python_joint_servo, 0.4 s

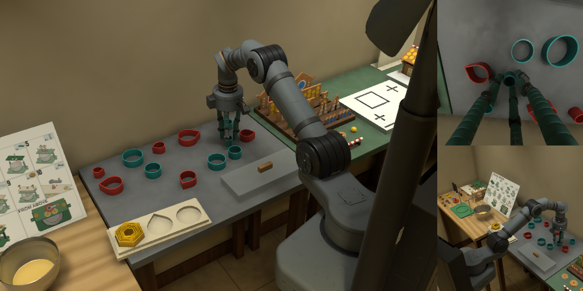R joints 22 -6 56 64 -19 71 -74, 665 -185 28, 0 1 -100, -62 79 1, 37. Torso joints 723. Base. Camera -233 677 944, 59 -53 -61, -68 -73 -2
arm.servo_j([0.385, -0.111, 0.985, 1.112, -0.330, 1.235, -1.287])
arm.gripper.move(0.037)
torso.move(0.723)
base.move(0.000, 0.000, 0.000)

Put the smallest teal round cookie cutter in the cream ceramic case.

arm.servo_j([0.385, -0.111, 0.983, 1.111, -0.331, 1.238, -1.287])
arm.gripper.move(0.026)
